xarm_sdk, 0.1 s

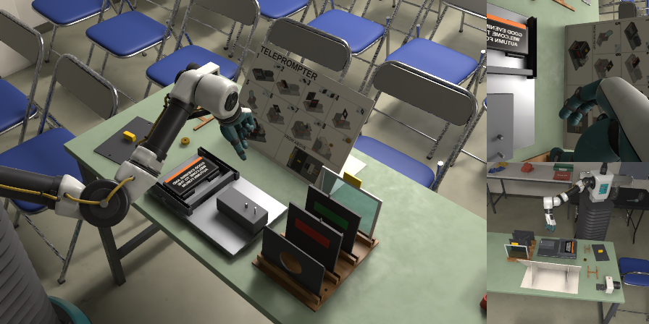R 460 -639 236, -4 -41 -91, 86 46 -24, 36, tips 15 21 124, 24 72 125, 6 72 125, -10 41 66, -22 39 60. Base. Camera -368 -1005 1067, 66 29 -69, 40 -91 0
arm.set_servo_cartesian([459.6, -638.8, 236.1, -165.1, 19.6, 123.1])
arm.set_gripper_position(318)
arm.move_thumb(14.8, 21.3, 123.9)
arm.move_index(23.5, 72.1, 125.4)
arm.move_middle(6.2, 72.4, 125.1)
arm.move_ring(-9.6, 40.5, 66.0)
arm.move_little(-21.7, 38.8, 59.9)
base.move(0.0, 0.0, 0.0)

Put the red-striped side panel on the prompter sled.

arm.set_servo_cartesian([448.1, -679.9, 235.7, -163.1, 24.6, 114.4])
arm.set_gripper_position(321)
arm.move_thumb(14.8, 21.6, 123.8)
arm.move_index(23.6, 71.4, 125.1)
arm.move_middle(6.1, 71.8, 124.7)
arm.move_ring(-9.6, 40.6, 65.4)
arm.move_little(-21.2, 39.5, 59.3)
base.move(0.1, 0.1, 0.0)
